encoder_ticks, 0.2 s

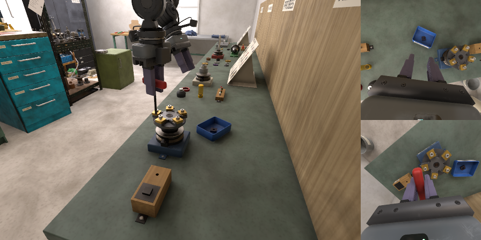R joints 89 -5 -122 102 -59 -7 -144, 316 43 235, 0 0 -100, 36 93 0, 21. L joints 68 79 -119 130 -12 -38 -92, 350 295 237, 48 -15 -87, -31 -95 0, 36. Torso joints 649. Base. Camera 526 -423 424, -24 84 -50, 96 28 1
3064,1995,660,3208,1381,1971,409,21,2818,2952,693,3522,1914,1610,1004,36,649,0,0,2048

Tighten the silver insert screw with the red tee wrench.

3060,1984,661,3184,1382,1979,403,0,2818,2952,693,3522,1913,1611,1004,36,649,0,0,2048
